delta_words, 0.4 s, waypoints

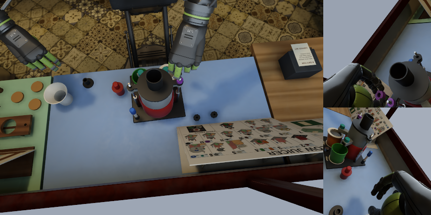R -384 501 315, 1 100 0, 74 -1 -68, 21, tips 15 29 124, 24 65 125, 6 65 125, -10 40 66, -21 39 59. L 39 439 252, 2 100 -1, 34 1 94, 13, tips 14 -30 125, 24 -57 125, 6 -60 125, -10 -43 56, -22 -41 51. Base. Camera 1513, -2 96 29, 100 2 0

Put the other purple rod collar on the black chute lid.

R right 0 open 1i500501500m500500500r500500500l500500500 L left 98 up 20 near 15 tipnear 1 cw 4 close 13t502488497i499505498m500507497r500500500l500500500 B500500500
